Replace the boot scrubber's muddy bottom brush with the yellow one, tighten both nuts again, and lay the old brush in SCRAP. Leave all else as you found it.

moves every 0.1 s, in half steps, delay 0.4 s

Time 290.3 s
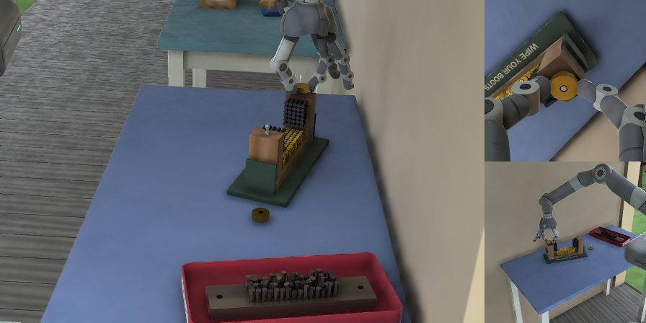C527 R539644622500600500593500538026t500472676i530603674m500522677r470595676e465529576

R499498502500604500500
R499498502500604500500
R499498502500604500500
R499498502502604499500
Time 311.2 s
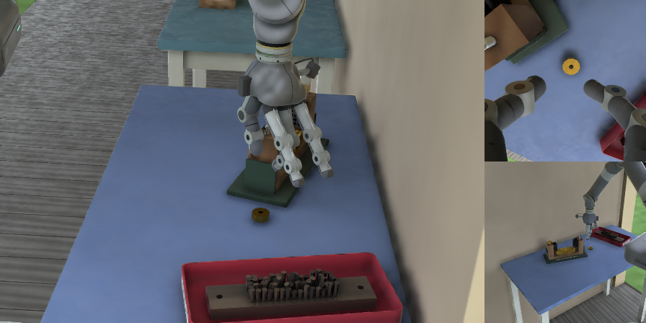C527 R519652547500600501559501419042t500466676i530625657m500531678r470625657e452508548

R498512499499500498500
hold
hold
R500504500
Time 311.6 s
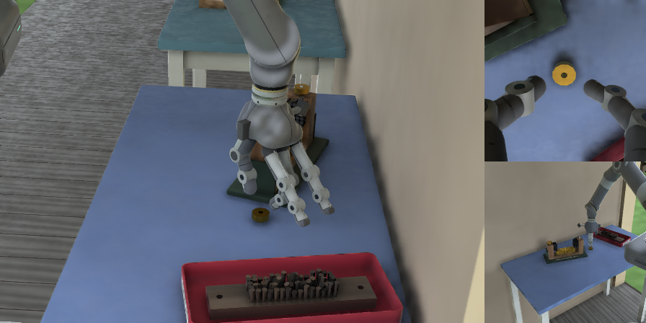C527 R518667544499600500568501427042t500466676i530625657m500531678r470625657e459518544

R500518500
R500532500500498500500
R500534500
R500526500
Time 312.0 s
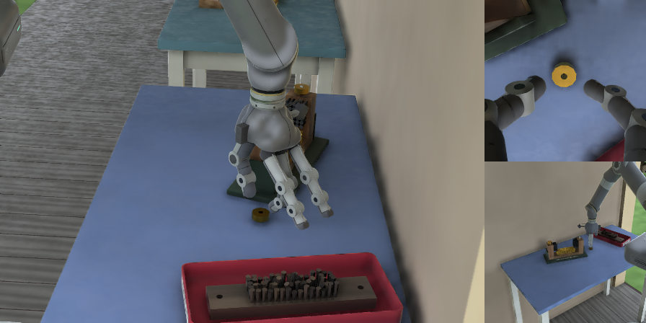C527 R518668544500600500568500427042t500466676i530625657m500531678r470625657e459519544

R498514501
R500504500
hold
hold
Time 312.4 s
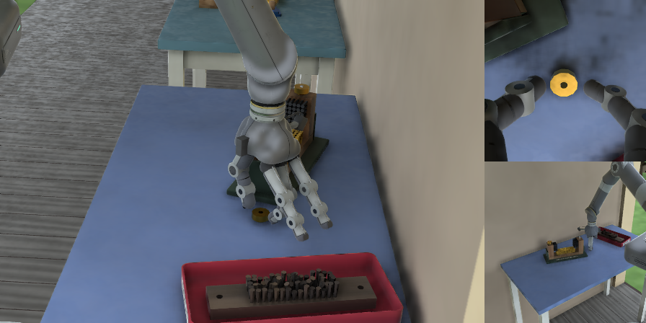C527 R518674544500600500569500427042t500466676i530625657m500531678r470625657e462523544

Rt500508500m500492500
Rt500501500m500498500
Rt500505499i500497503m500491498r500497503
Rt500504500i500500499m500495500r500500501
Rm500496501
Rt500503501i500501499m500497501r500501499
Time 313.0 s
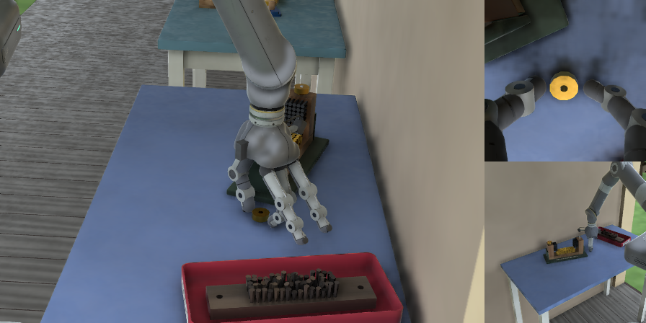C527 R518676544500600500569500427039t500467676i530625657m500530678r470625657e463524544

Rt500502499m500495498r500499500
R500498500t500507498i500499500m500487495r500497503
R500488500t500513495i500495504m500479491r500494505
R500474500500496500500i500492506m500481492r500493506
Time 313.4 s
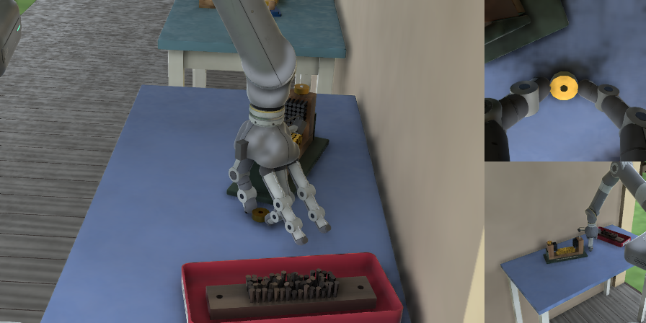C527 R518675544500600500569500427029t500472675i530621660m500524678r470624657e463524544

R501458502500476500500t500514496i500494504m500480493r500492506
R501448504500454500500i500496503r500493505e475468476
R502446506501436502500r500495503e473470470
R500452506501424502500i500501499r500499501
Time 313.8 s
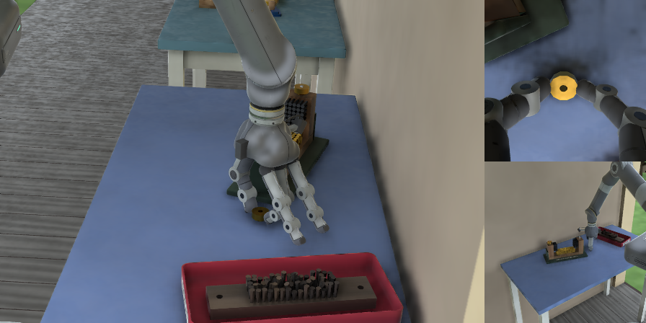C527 R518675544500600500569500427025t500473675i530617664m500521677r470619662e462523544

R500456508500420500500
R501456512500420500500
R501456512501418502500i500497502m500479492
R499458513501418502500i500495503r500501499
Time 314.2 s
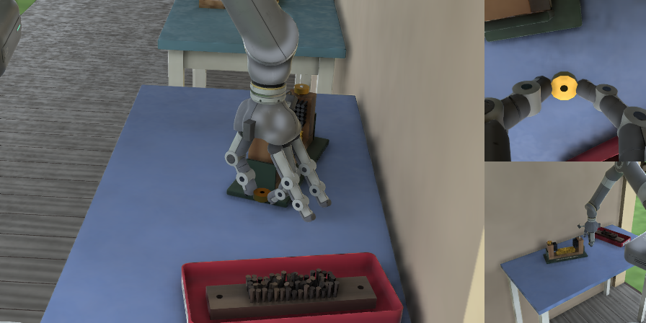C527 R518664545500600500588500453025t500474675i530608671m500521677r470607671e457517540

R502458514500420500500
R500458516500420500500
R500458516500418500500
R500458516501418502500
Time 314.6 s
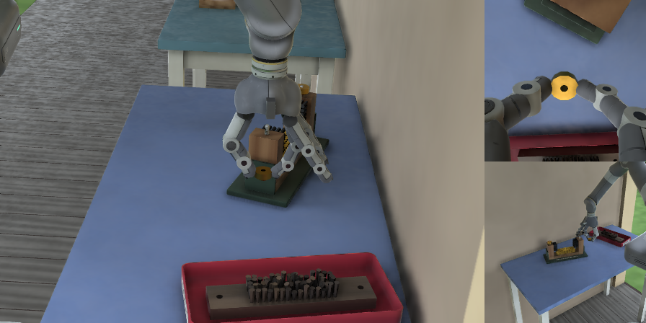C527 R518654547500600500599500513025t500474675i530607671m500522678r470607671e452512535

R501458518501420502500
R503460520500420500500i500498501e485494481
R501460520500420500500
R502460522500418500500
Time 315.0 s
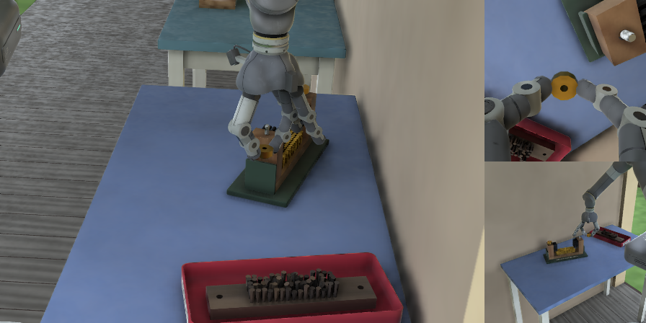C527 R518645550501600500572500569025t500474675i530603673m500522678r470603673e448508532

R502462524500418500500
R500464525500420500500
R501464527500420500500
R501466529501418502500
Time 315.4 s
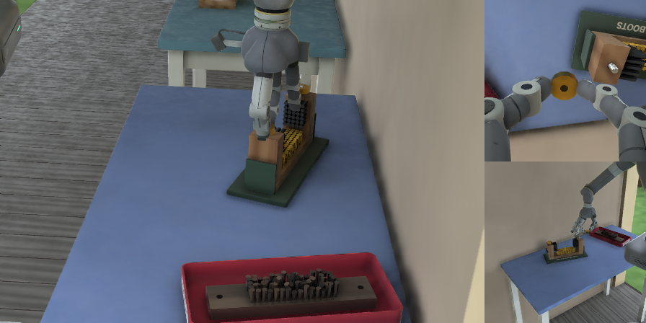C527 R518636555500600500518500598025t500474675i530602674m500521678r470603674e444507528

R500472533499418502500
R501480537500420500500e505508495
R503500534500420500500e514518490
R501522527500424500500
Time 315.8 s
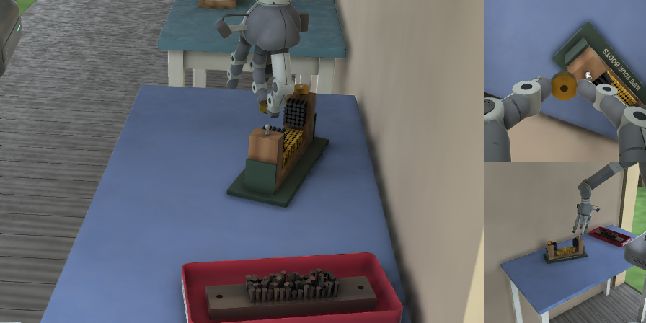C527 R518627560501600500457500590025t500474675i530601674m500521678r470603674e442505526

R503536518500442500500
R501538510500462500500
R499524504502482499500
hold
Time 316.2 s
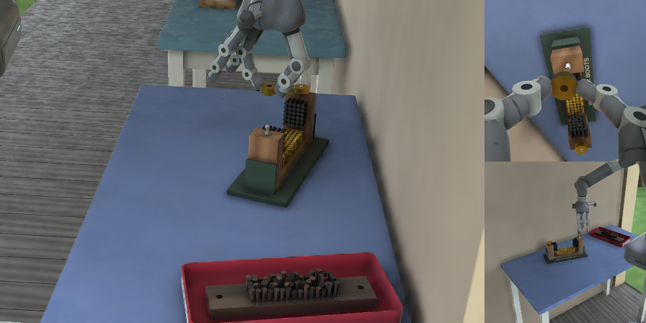C527 R519624568500600500412500547025t500474675i530601674m500521678r470603674e443507525

hold
hold
R500514500
R500528500
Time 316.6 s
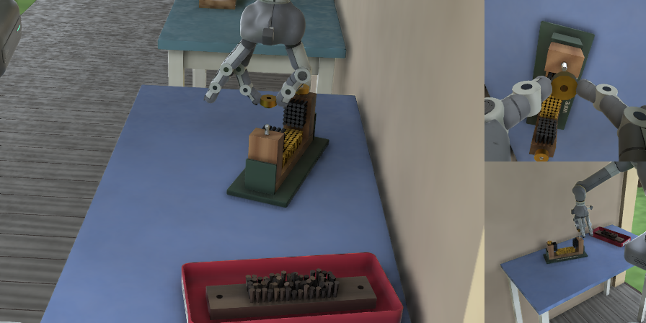C527 R519631570500600500401500517025t500474675i530601674m500521678r470603674e447512524

R500534500
R500532500
R498528501
R499524498
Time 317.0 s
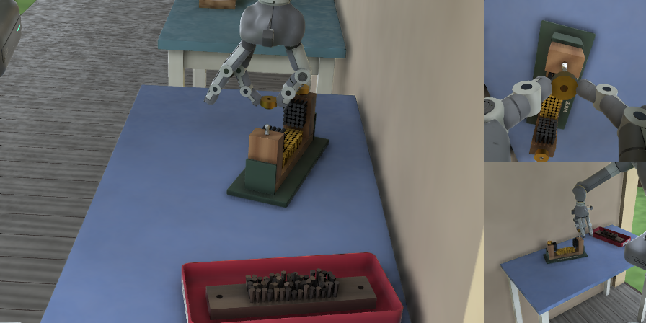C527 R519632570500600501401500517025t500474675i530601674m500521678r470603674e448512524

R499522498
R500520500
R500512500
R500504500
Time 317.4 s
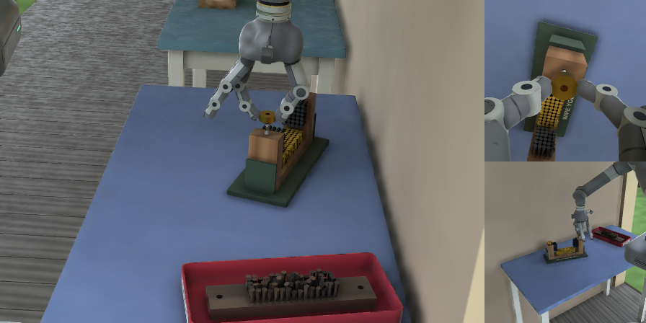C527 R519639570500600501402500517025t500474675i530601674m500521678r470603674e450516524

hold
hold
R500500500498514501500
R500500500498532501500
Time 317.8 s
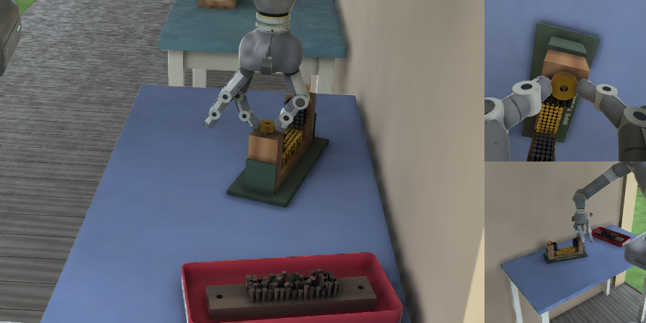C527 R519643570500600501402500517024t500474675i530601674m500521678r470603674e452518524

R500500500500560500500e500494506
R500500500499584498500
R500500500500596500500
R500500500500602500500
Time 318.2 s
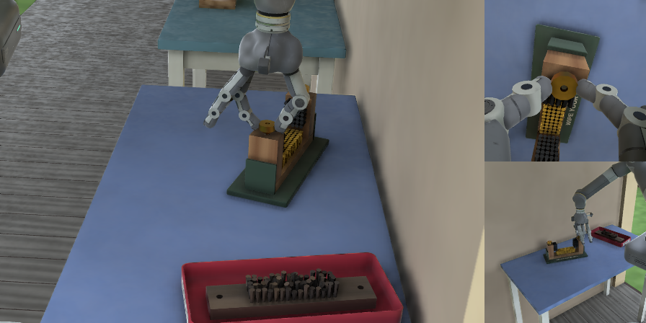C527 R519643570500600500403500525024t500474675i530601674m500521678r470603674e452518525

R500500500500602500500
R500500500500602500500e497490521
R500500500500602500500
R500500500500602500500
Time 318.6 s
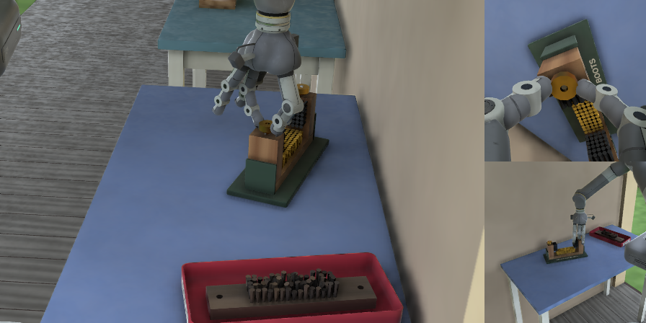C527 R519643570500600500438500578024t500474675i530601674m500522678r470603674e452515528

R500500500500602500500
R499500498500602500500
R499500498500602500500
R499500498500602500500
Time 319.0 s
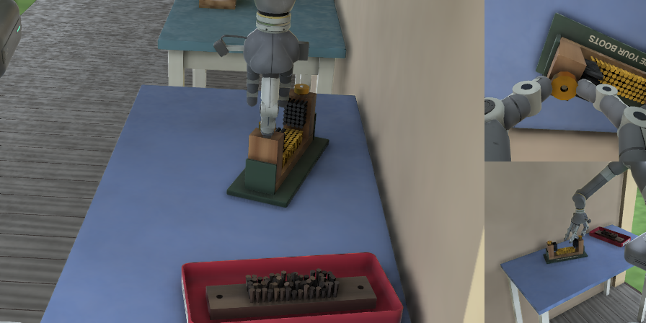C527 R519643571500600500512500599024t500474675i530601674m500522678r470603674e451512533

R499500498500602500500e498490525
R499500498500602500500
R499500498500602500500
R499500498500602500500
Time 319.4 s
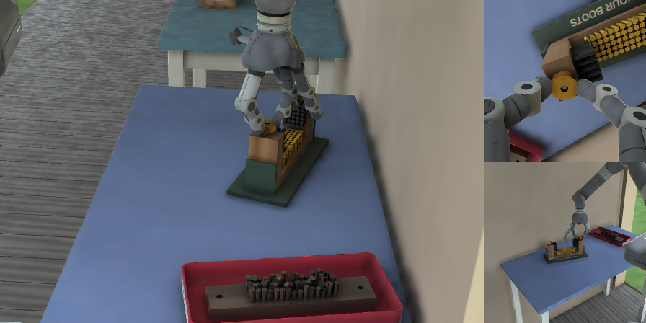C527 R519643570500600500579500562024t500474675i530601674m500522678r470603674e451509541

R499500498500602500500
R499500498500602500500
R499500498500602500500
R498500501499602498500e497494530
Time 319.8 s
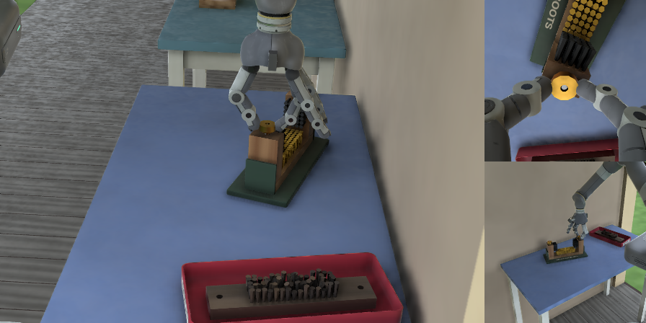C527 R520643570500600500599500488024t500474675i530601674m500522678r470603674e451507547

R498500499500602500500
R498500499500600500500
R500500500500600500500
R498500501500602500500
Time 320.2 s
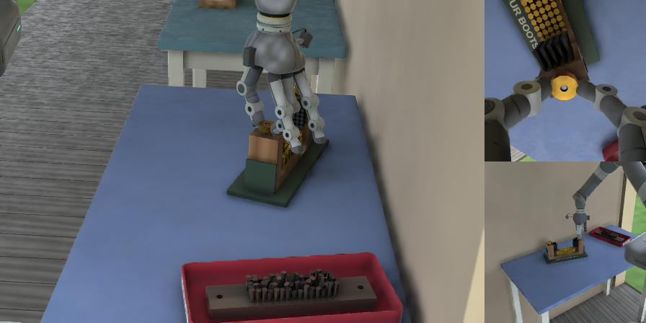C527 R519643570500600500561500421024t500474675i530601674m500521678r470603674e450506555

R498500501500602500500
R500500500498600501500
R500500500498600501500
R500500500500596500500e496504532
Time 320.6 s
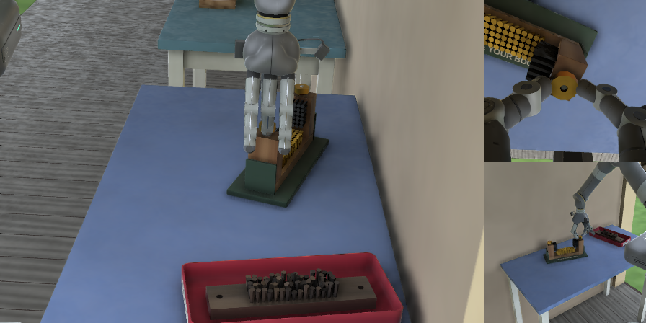C527 R519643570500600500487501401024t500474676i530601674m500521678r470603674e449505562

R500500500500562500500
R500500500500522500500
hold
hold
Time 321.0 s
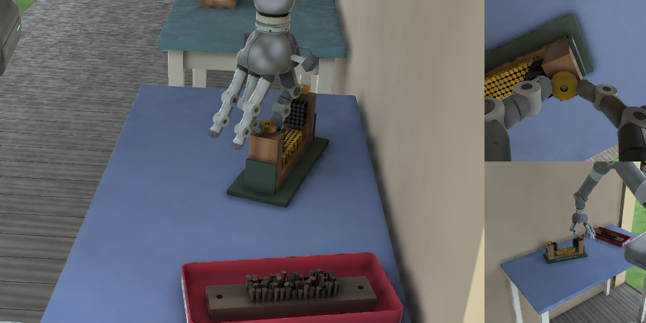C527 R519643570500600500421500438024t500474676i530601674m500521678r470603674e449505572

R499500498500500500500t500507498i500499500m500488496r500503498
Rt500501500i500499500m500499500r500501500
Rt500499500i500501500m500501500
R500500500500492500500t500498500m500502500
R500502500500452500500t500497500m500503500r500500501
R499502498500408500500t500494500i500505497m500507500r500505497
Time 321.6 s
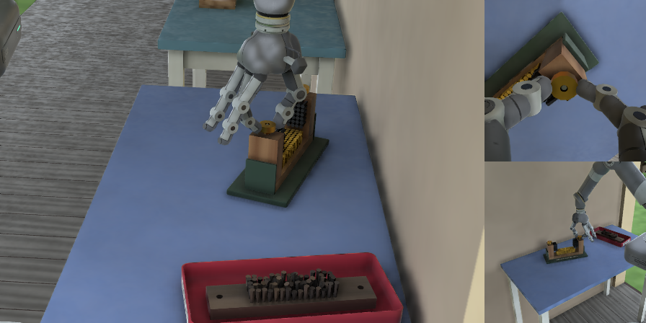C527 R519643570500600500411500454025t500474676i530601674m500521678r470602674e448505574

R499500498500388500500t500494500i500509494m500508500r500513491
R502498499500386500500i500510493m500505500r500513491e504498453
R502500501500386500500t500499500i500515489r500508494
R502500499500386500500t500501500i500512491r500511491
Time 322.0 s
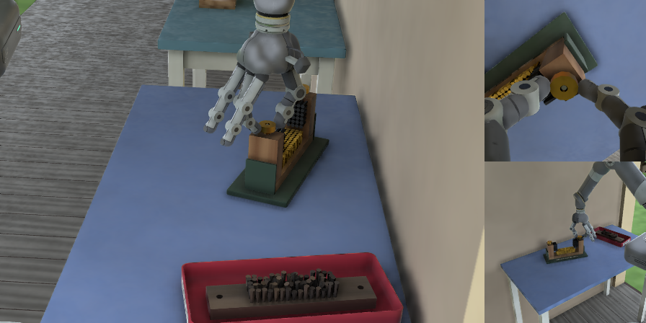C527 R519644570500600500419500441030t500471676i530602674m500524678r470603673e448505573

R500500500500386500500i500510491r500507494
R500500500500386500500r500508493
R500500500500386500500i500504496e504506453
R502500501501386502500
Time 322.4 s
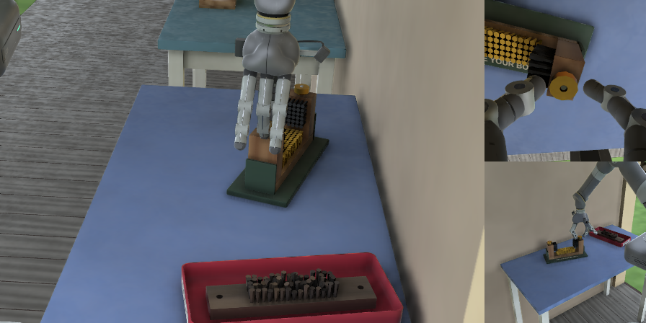C527 R519644570500600500493500400042t500465676i530614666m500531678r470615665e449505563

R501500502501388502500i500505496
R501500502500390500500i500505496
R500500500500390500500i500505496
R500500500501392502500i500502498
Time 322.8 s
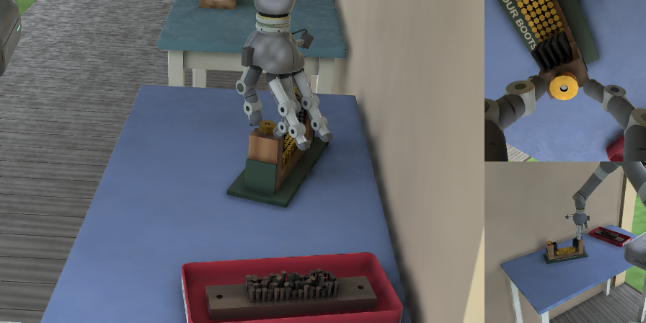C527 R519644570501600499573499432041t500467676i530619662m500531678r470623658e450506554

R500500500500392500500
R498500501500392500500e502512460
R496500501500394500500
R500500500500394500500
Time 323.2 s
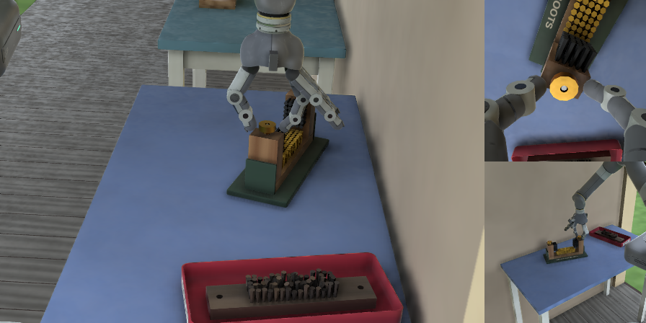C527 R520644570500600500599500511041t500467676i530624658m500531678r470624657e451508546

R501500502501396502500e504520462
R499500502501396502500
R499500498500398500500
R498500499500400500500
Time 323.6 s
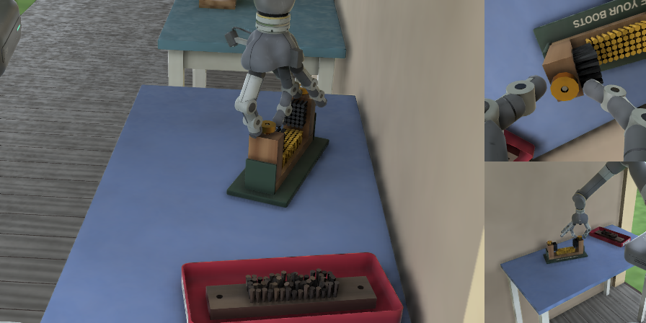C527 R519644570500600500558500581041t500467676i530625657m500531678r470624657e451510538

R498500501500400500500e501518471
R500500500500400500500
R499502498500400500500
R499500498500400500500e503532456
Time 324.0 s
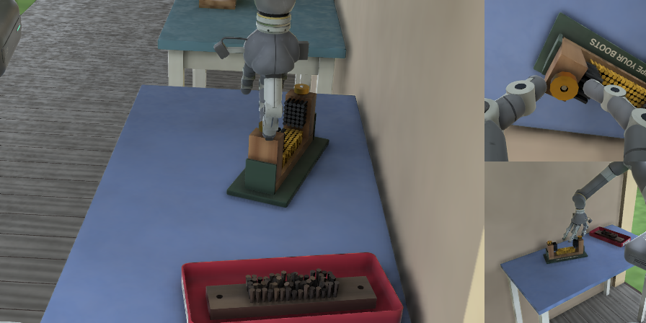C527 R519644571500600500491500600041t500467676i530625657m500531678r470624657e452514531

R498502501500398500500e505562426
R501500498500420500500e506562436
R501500498500462500500
hold
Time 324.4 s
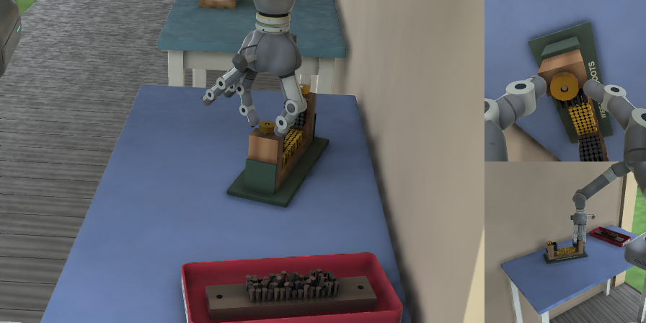C527 R519644570500600500418500558041t500467676i530625657m500531678r470624657e452517525

hold
hold
R500500500t500509500m500492500
R499498504t500502499i500499500m500497499
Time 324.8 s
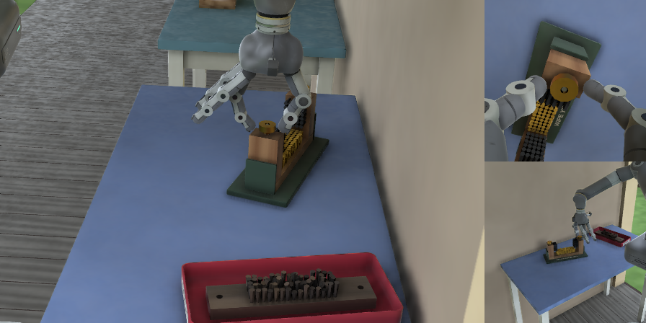C527 R519644570500600500400500505041t500467676i530625657m500531678r470624657e453528513

Rt500507498i500496504m500490497r500496503
Rt500501500i500501500m500495500r500501500
Rt500499500m500498501
R500500500500502500500t500503500i500500499m500498500r500501499
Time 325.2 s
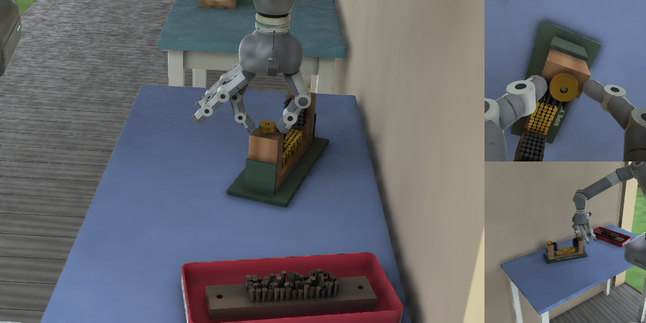C527 R519644570500600500400500505038t500468676i530625657m500530678r470624657e453528514

R500500500500514500500t500509497i500495505m500490496r500495504
R500500500500530500500t500514496i500492506m500482493r500493506
R498500501500562500500t500514496i500492506m500482493r500492506e498466532
R498500501500592500500t500514496i500492506m500481493r500492506e495436569
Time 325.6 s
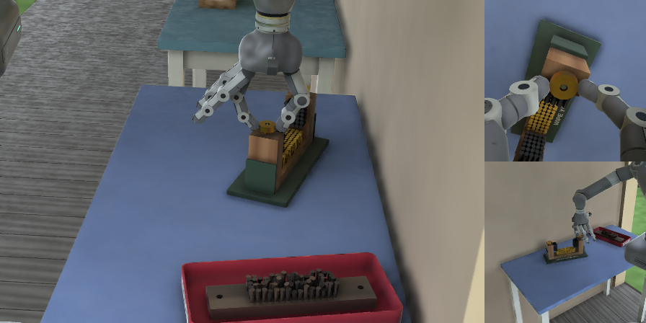C527 R519644571500600500400500505030t500470676i530624658m500524678r470624658e453527514

R498500501500602500500i500492505r500492506e494436578
R498498501500602500500t500515496i500492505r500492505
R500498500500600500500i500492505r500492505
R500500500500602500500t500515495i500492505r500492505
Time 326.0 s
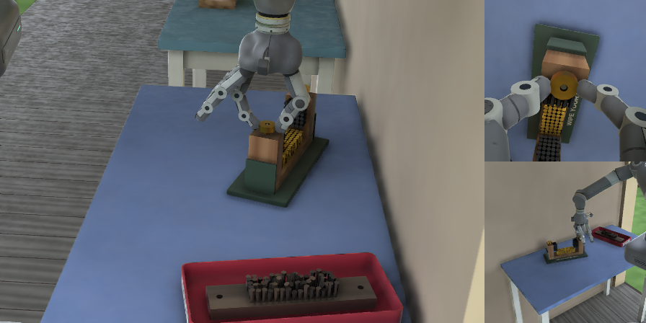C527 R519644571500600500405500531026t500472675i530616663m500522677r470618662e453524517

R498500501500604500500i500492504r500492505
R498500501500604500500i500492504r500492504
R498500501500604500500i500493504r500492504
R499500502500606500500e498488525
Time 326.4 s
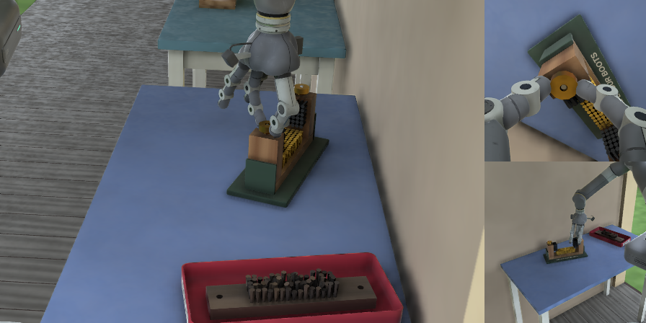C527 R519644571500600500454500589026t500473676i530607669m500522677r470608669e452515530

R499500502502606499500
R499500502502606499500
R499500502501606502500
R499500502501604502500
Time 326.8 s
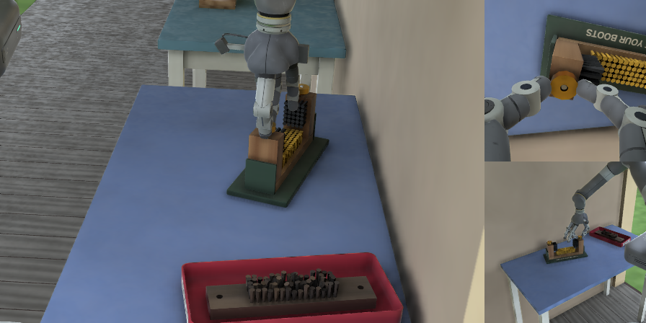C527 R520644570500600500531500595026t500473675i530598675m500522677r470598675e452511536

R499500502500606500500
R499500502500606500500
R499500502500606500500
R499500502500606500500e495492530
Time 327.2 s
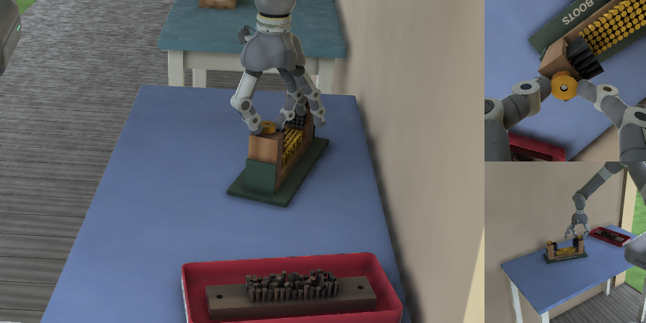C527 R520644570500600500591500542025t500473675i530595676m500522677r470595676e451509543

R499500502500604500500
R501500502500604500500
R501500502499606498500
R501500502499606498500
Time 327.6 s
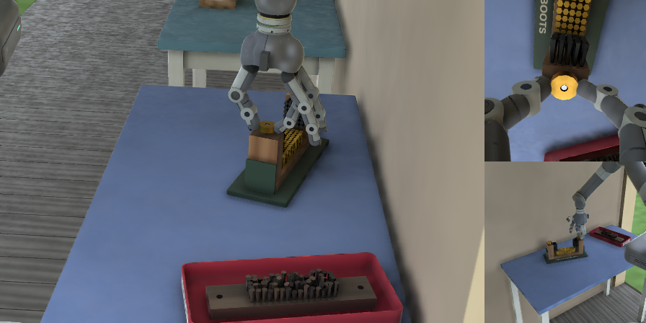C527 R519644570500600500593500463025t500473675i530595676m500522677r470595676e451507551

R501500502500606500500
R501500502500604500500e496500534
R501500502500604500500
R501500502500606500500
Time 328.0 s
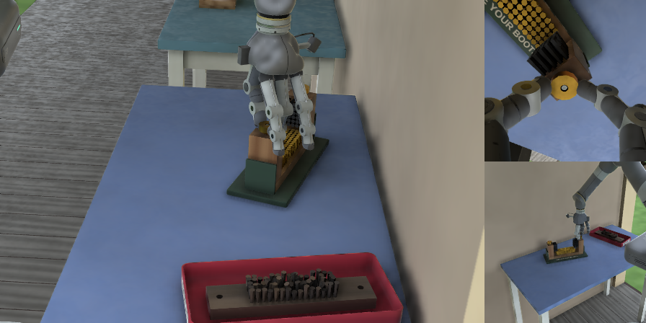C527 R519644570500600500538500407026t500473675i530595676m500522677r470595676e450505558

R500500500500606500500
R498500501500602500500
R500500500500568500500
R500500500500526500500
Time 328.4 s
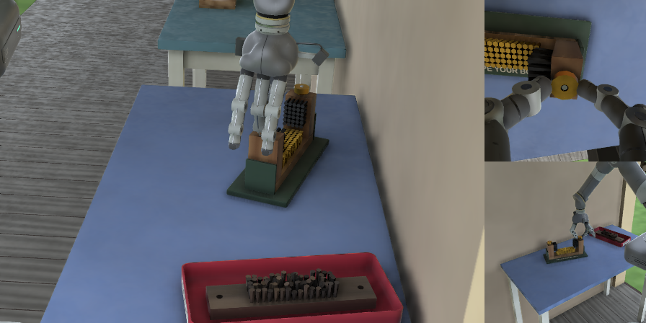C527 R519644570500600500459500409026t500473675i530595676m500522677r470595676e449505566

hold
hold
Rt500508498m500488496
Rt500501500m500498500
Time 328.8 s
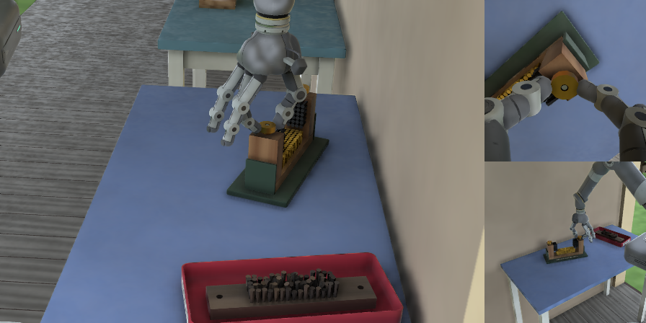C527 R519644571500600500410500457025t500473675i530595676m500522677r470595676e448506575

Rt500499500m500501500
R500500500500492500500t500498500m500502500
R499500498500452500500t500497500m500503500
R499500498500408500500t500497500m500503500e504494460
R501500498500388500500
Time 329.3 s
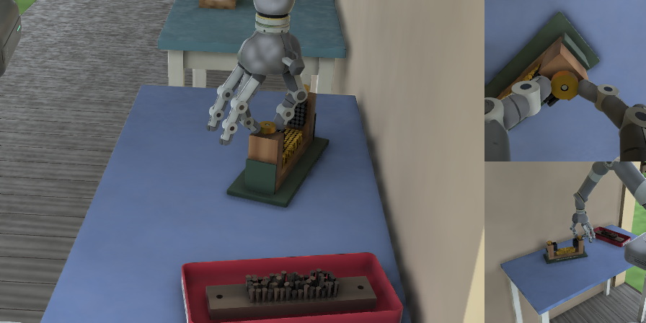C527 R519644570500600500409500458028t500472676i530595676m500523677r470595676e448506575

R501500498500386500500i500511494m500503500r500511494
R500500500500384500500t500499500i500517491m500503500r500517491
R501498502500384500500t500499500i500522486r500517490e504502453
R502500499500386500500t500499500i500516489m500502501r500516489
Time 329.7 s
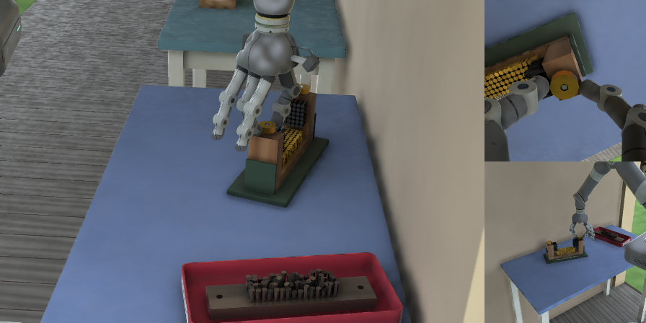C527 R519644570500600500438500421034t500469676i530595676m500527677r470595676e449505571

R502500499502386499500t500499500i500512491r500513490
R501500502500386500500i500507494r500510492
R501500502500386500500
R501500502501388502500i500503497
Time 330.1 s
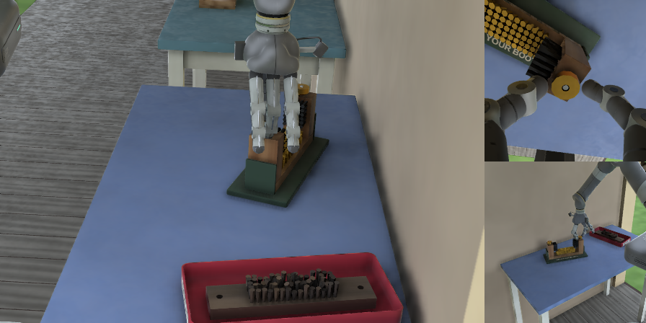C527 R519644570500600499523499403038t500468676i530614665m500529677r470612667e450505561

R502500499501390502500i500505496r500501499
R500500500500392500500e503512458
R498500501500392500500i500502498
R500500500500392500500
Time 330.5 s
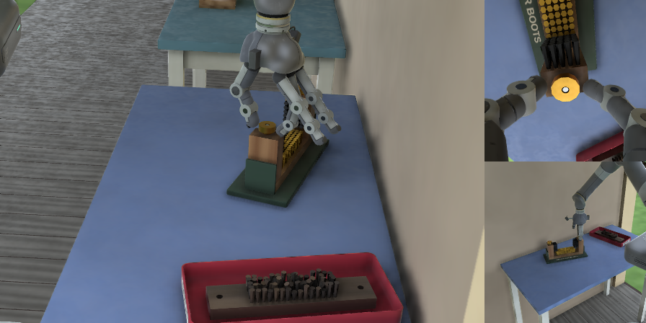C527 R519644571500600500590500456040t500467676i530621660m500531678r470624658e450506553

R501500502500392500500
R499500502500392500500
R498500501500394500500
R498500499500396500500e503520458
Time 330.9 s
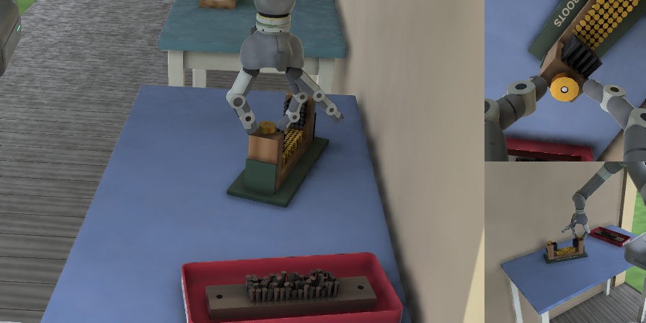C527 R519644571500600500593500537040t500467676i530625657m500531678r470624657e451508544

R498500501500396500500
R500500500500398500500
R498500501498400501500
R498500501498400501500e503518472
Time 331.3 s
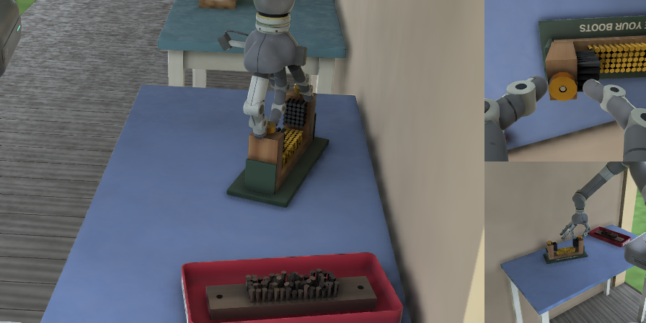C527 R519644571501600500535500594040t500467676i530624657m500531678r470624657e451511537

R500500500500400500500
R499502496500402500500
R498502499500402500500e503532458
R499500502501402502500e507558432
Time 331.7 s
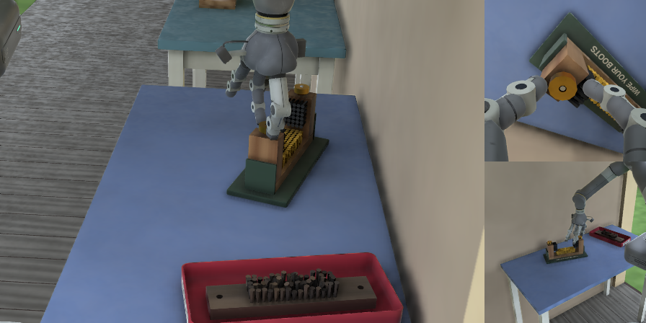C527 R519644571500600500458501591040t500467676i530624657m500531678r470624657e452514530

R501500498500420500500e504552443
R501500498500460500500
R499500502500490500500
hold
